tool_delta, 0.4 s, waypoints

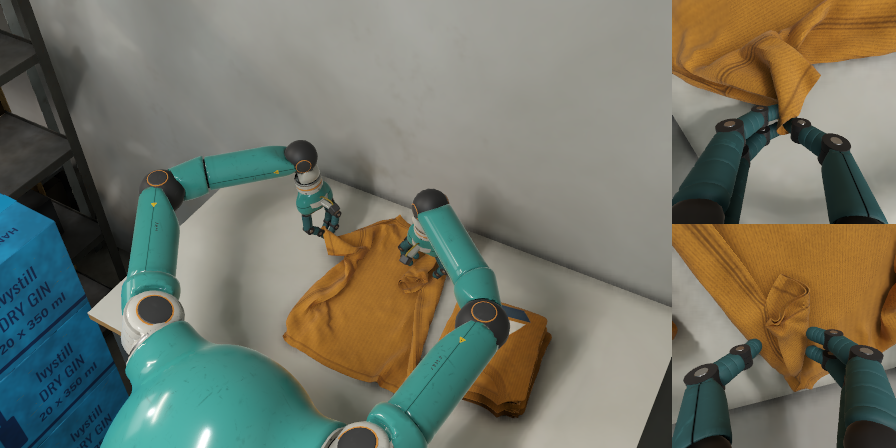R 138 1274 1169, 0 97 22, -76 -14 63, 49, tips 0 -33 145, 12 32 147, -12 32 146. L -88 1263 1278, 16 99 3, -76 14 -64, 0, tips 0 5 146, 12 -7 146, -12 -6 148. Camera 1327, -3 70 72, 100 5 0

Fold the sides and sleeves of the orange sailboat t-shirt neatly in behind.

R503497519500500500501t500500500i500500500m500500500 L500500500t500470480i500523488m500526485
